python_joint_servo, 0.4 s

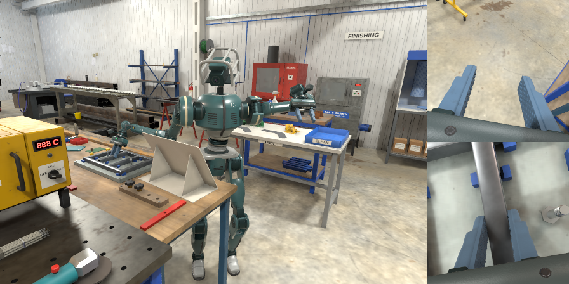R joints -45 9 102 96 -113 84 -40, -89 -666 55, 38 -38 -84, -71 -71 0, 24. L joints 118 72 -93 116 -106 60 40, 535 290 396, 83 -17 -53, -19 -98 2, 49. Torso joints 433. Base. Camera 1582 -345 619, -94 19 -28, 19 98 2
right.servo_j([-0.785, 0.163, 1.773, 1.672, -1.980, 1.471, -0.698])
right.gripper.move(0.024)
left.servo_j([2.056, 1.256, -1.618, 2.018, -1.841, 1.043, 0.701])
left.gripper.move(0.049)
torso.move(0.433)
base.move(0.000, 0.000, 0.000)

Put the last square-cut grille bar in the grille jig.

right.servo_j([-0.777, 0.155, 1.762, 1.662, -1.986, 1.453, -0.713])
right.gripper.move(0.000)
